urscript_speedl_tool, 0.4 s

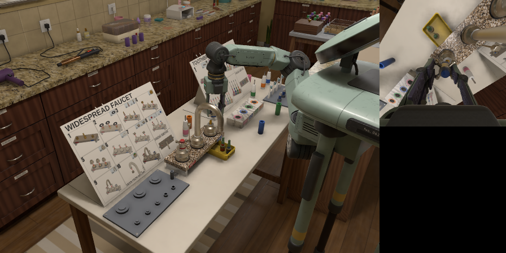R 103 647 1135, 1 100 0, -98 1 -18, 37. Base. Camera 1664, 0 54 84, 100 0 0

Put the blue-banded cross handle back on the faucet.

speedl(in_tool([-0.003, 0.013, 0.028, 0.00, 0.00, 0.00]), a=5)
rq_move(199)
set_base([0.000, 0.000, 0.000])
